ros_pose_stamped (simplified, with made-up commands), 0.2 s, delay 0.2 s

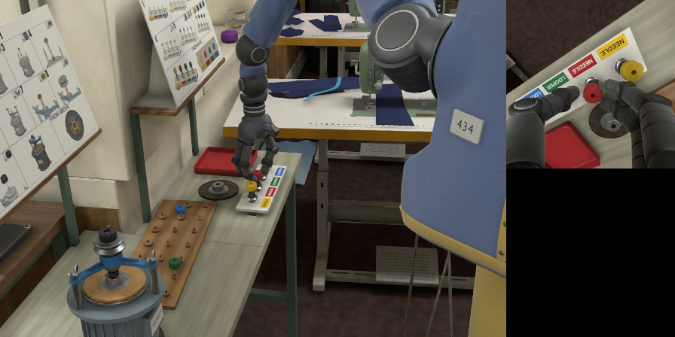R -9 -821 80, -1 0 -100, 100 4 -1, 33, tips 0 -28 177, 15 28 178, -15 27 178. Base. Camera 1062 538 936, -55 -71 -44, -78 63 -4
pose: {position: {x: -0.0092, y: -0.8207, z: 0.0801}, orientation: {x: -0.691, y: -0.722, z: 0.003, w: 0.002}}
gripper: {position: 0.0333}
thumb: {thumb_x: 0.0000, thumb_y: -0.0284, thumb_z: 0.1768}
index: {index_x: 0.0152, index_y: 0.0283, index_z: 0.1779}
middle: {middle_x: -0.0152, middle_y: 0.0266, middle_z: 0.1777}
base: {forward: 0.0000, left: 0.0000, turn_left: 0.000}

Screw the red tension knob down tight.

pose: {position: {x: -0.0079, y: -0.8226, z: 0.0801}, orientation: {x: -0.351, y: -0.936, z: 0.002, w: 0.002}}
gripper: {position: 0.0329}
thumb: {thumb_x: 0.0000, thumb_y: -0.0285, thumb_z: 0.1768}
index: {index_x: 0.0152, index_y: 0.0276, index_z: 0.1779}
middle: {middle_x: -0.0152, middle_y: 0.0268, middle_z: 0.1777}
